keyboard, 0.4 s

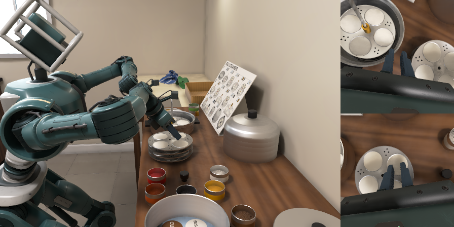R 14 397 882, 54 81 22, 39 -2 -92, 16. L -40 400 1052, 61 78 17, 28 0 -96, 16. Base. Camera 1315, -1 34 94, 100 2 0

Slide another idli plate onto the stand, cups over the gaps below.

R> d8 f8 s56 i2 e6 l2 L> f5 s18 j1
